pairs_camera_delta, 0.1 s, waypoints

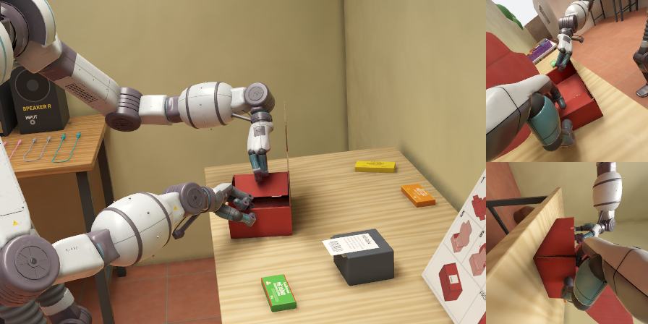R 35 140 1791, 86 42 28, -1 -53 85, 0, tips 24 44 133, 27 69 136, 9 55 80. L 49 52 2020, 9 96 27, 0 -27 96, 15, tips 24 -33 133, 26 -82 134, 9 -55 93. Base. Camera 823, -8 -93 -35

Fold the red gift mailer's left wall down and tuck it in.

R: position x=+0 y=+1 z=+0 rotation rx=-0.2 ry=+0.2 rz=+0.8 thumb thumb_x=+2 thumb_y=+14 thumb_z=-6 index index_x=+2 index_y=-13 index_z=-7 middle middle_x=+0 middle_y=+0 middle_z=+0 | L: position x=+2 y=+3 z=+5 rotation rx=+14.5 ry=+0.4 rz=-2.4 grip=-1 thumb thumb_x=+0 thumb_y=+0 thumb_z=+0 index index_x=+0 index_y=+0 index_z=+1 middle middle_x=+0 middle_y=+0 middle_z=-1
